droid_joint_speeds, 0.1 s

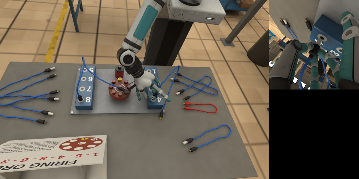R joints 35 59 80 48 64 141, 631 -191 909, 24 64 -73, -91 42 7, 16, tips 0 -16 146, 89 -28 145, 10 13 146, -8 14 145, -94 -30 144. Torso joints 755. Base. Camera 1016 -358 1537, -54 9 -84, -2 99 12

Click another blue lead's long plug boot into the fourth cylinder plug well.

[-0.01, -0.01, 0.06, 0.03, -0.04, -0.04, 0.99, 0.000, 0.000, 0.000, 0.000, 0.000, 0.000, 0.000, 0.000, 0.000, 0.000, 0.000, 0.000, 0.000, 0.000, 0.000, 0.000, 0.000, 0.000, 0.00]
